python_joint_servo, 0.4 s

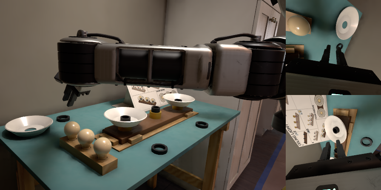R joints 53 60 -39 115 71 -71 106, 510 -220 202, 59 37 -72, -64 -34 -69, 20. L joints 89 56 -90 82 -113 68 -42, 602 386 141, 49 17 -86, 82 26 51, 20. Torso joints 334. Base. Camera -144 591 367, 79 -56 -25, -57 -82 6
right.servo_j([0.919, 1.039, -0.676, 2.012, 1.232, -1.232, 1.845])
right.gripper.move(0.020)
left.servo_j([1.555, 0.978, -1.572, 1.425, -1.978, 1.183, -0.726])
left.gripper.move(0.020)
torso.move(0.334)
base.move(0.000, 0.000, 0.000)

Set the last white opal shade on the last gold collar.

right.servo_j([0.918, 1.040, -0.676, 2.013, 1.233, -1.231, 1.845])
left.servo_j([1.420, 0.685, -1.648, 1.023, -2.312, 1.171, -0.175])
